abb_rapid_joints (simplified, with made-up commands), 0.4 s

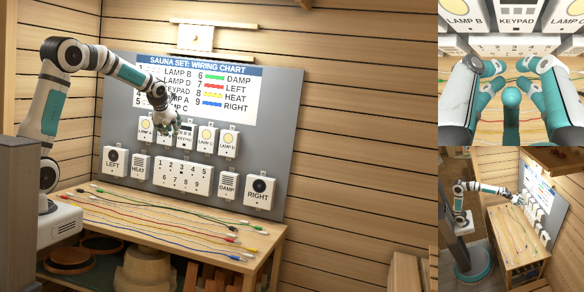R joints 12 7 100 16 33 121, 696 -101 332, 67 0 -75, -60 -59 -54, 25, tips 0 -24 147, 24 -8 147, 9 13 147, 13 -17 93, -15 -5 147. Torso joints 708. Base. Camera -893 -927 609, 92 35 -17, 37 -92 11
MoveAbsJ [12.4,6.8,100.2,15.8,32.9,120.9], v10, fine, tool0;
g_MoveTo 24.6;
Set_thumb [0.0,-24.0,146.6];
Set_index [24.0,-8.0,147.0];
Set_middle [9.3,13.0,146.7];
Set_ring [12.6,-16.7,93.5];
Set_little [-15.5,-4.9,146.8];
Set_torso [708.2];
Set_base [0.0,0.0,0.0];

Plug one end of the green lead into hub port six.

MoveAbsJ [12.4,6.7,99.6,15.5,33.6,121.2], v150, fine, tool0;
g_MoveTo 24.9;
Set_thumb [0.0,-25.0,147.5];
Set_index [24.1,-7.8,147.3];
Set_middle [9.5,12.7,147.2];
Set_ring [12.6,-16.6,93.8];
Set_little [-16.0,-5.0,147.1];
Set_torso [665.6];
Set_base [0.1,0.2,0.0];
